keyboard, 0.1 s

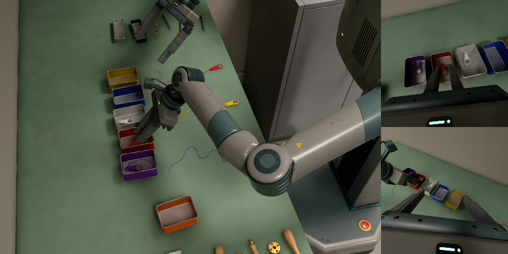R -135 900 1013, -64 62 -45, -58 0 82, 128. L -165 1038 773, -58 81 -10, -16 0 99, 27. Camera 1896, -1 79 61, 100 1 0

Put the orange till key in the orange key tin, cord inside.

L> f5
